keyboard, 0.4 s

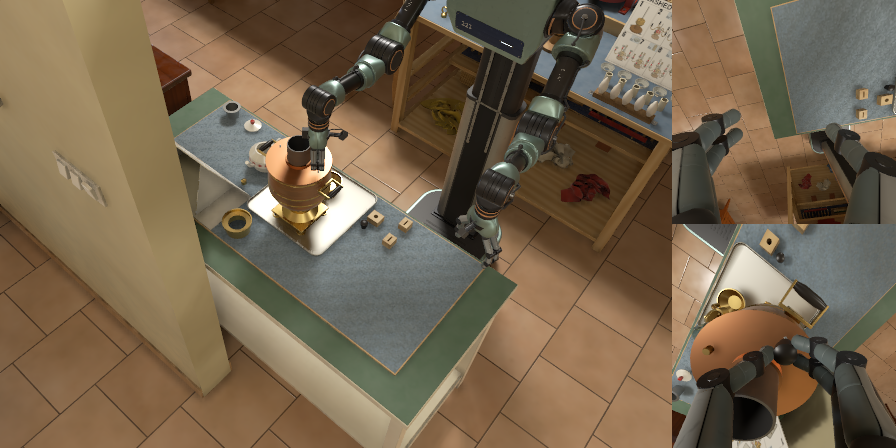R -6 1337 1250, 0 100 0, -2 0 -100, 17, tips 0 -18 145, 12 16 146, -12 16 146. L 402 1283 912, 0 100 -1, -57 1 82, 92, tips 0 55 145, 12 -55 146, -12 -54 147. Base. Camera 1664, 3 80 61, 100 -4 0

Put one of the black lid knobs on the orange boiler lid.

R> d1 f10 i1 l1 x15 L> x1
